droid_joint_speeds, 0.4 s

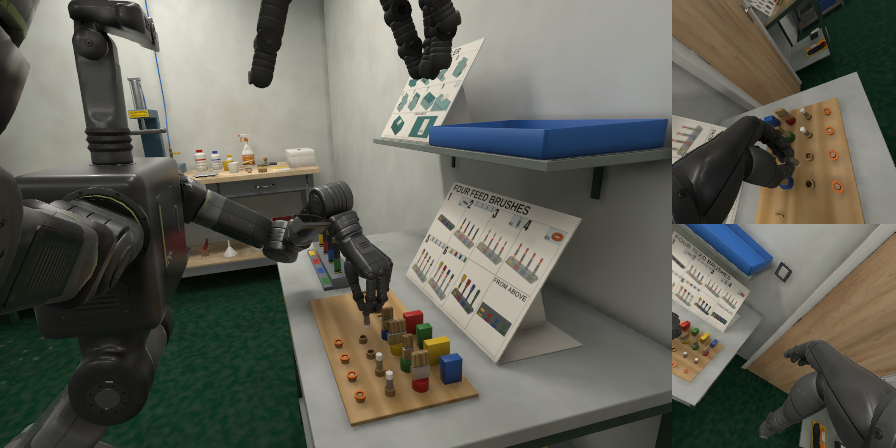R joints 153 72 -85 94 -81 115 -156, 325 -425 497, 1 0 -100, 100 -1 1, 96, tips 15 -12 123, 21 106 124, 4 106 125, -13 107 122, -28 104 102. L joints 58 10 -53 105 50 -86 8, 428 -80 105, 0 0 -100, -46 89 0, 4, tips 15 -36 124, 24 -56 126, 7 -55 125, -10 -41 61, -21 -40 55. Torso joints 252. Base. Camera 255 -701 462, 19 94 -28, 97 -22 -7

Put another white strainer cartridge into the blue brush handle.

[0.00, 0.00, 0.00, 0.00, 0.00, 0.00, -0.01, 0.00, 0.000, 0.000, 0.000, 0.000, 0.000, 0.000, 0.000, 0.000, 0.000, 0.000, 0.000, 0.000, 0.000, 0.000, 0.000, -0.03, 0.48, 0.35, 0.41, 0.20, -0.22, 0.17, 1.00, 0.000, 0.000, 0.000, 0.000, 0.000, 0.000, 0.000, 0.000, 0.000, 0.000, 0.000, 0.000, 0.000, 0.000, 0.000, 0.000, 0.000, 0.000, 0.000]
